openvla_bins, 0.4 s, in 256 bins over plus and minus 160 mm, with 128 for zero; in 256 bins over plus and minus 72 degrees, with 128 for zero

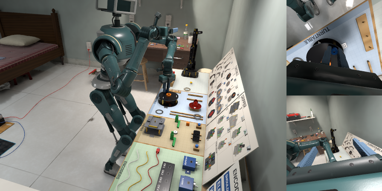R 134 -378 1199, 55 -34 76, 83 20 -52, 110. L 165 -39 1509, -2 87 49, 86 -24 46, 20. Base. Camera 1547, 2 -87 -49

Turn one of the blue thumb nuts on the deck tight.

128 128 128 128 128 128 255 128 128 128 128 121 124 80 128 128 128
